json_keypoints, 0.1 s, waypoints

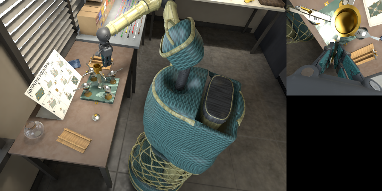R 593 -213 1001, 0 0 -100, 88 -48 0, 11. Base. Camera 34 593 1869, 19 -59 -78, -92 -39 7
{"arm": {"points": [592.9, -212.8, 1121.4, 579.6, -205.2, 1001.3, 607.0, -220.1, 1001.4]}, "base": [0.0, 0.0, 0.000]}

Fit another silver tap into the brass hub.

{"arm": {"points": [594.8, -210.4, 1121.2, 586.5, -205.9, 1001.1, 604.5, -215.6, 1001.3]}, "base": [0.0, 0.0, -0.001]}
